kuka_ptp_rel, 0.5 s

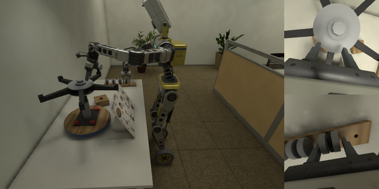R joints 45 60 -83 79 75 -53 -74, 388 -388 53, 0 4 -100, -100 -9 -1, 56. L joints 100 47 -94 79 85 -78 -146, 590 293 413, 34 1 -94, 2 -100 -1, 62. Torso joints 476. Base. Camera 256 1263 839, -3 -86 -51, -100 3 1

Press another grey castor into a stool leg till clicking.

R: PTP_REL {A1 0.49, A2 1.14, A3 0.37, A4 1.74, A5 -0.07, A6 -0.91, A7 0.92}
R: GRIP(30.2)
L: PTP_REL {A1 0.00, A2 0.06, A3 0.00, A4 0.10, A5 -0.01, A6 0.01, A7 0.04}
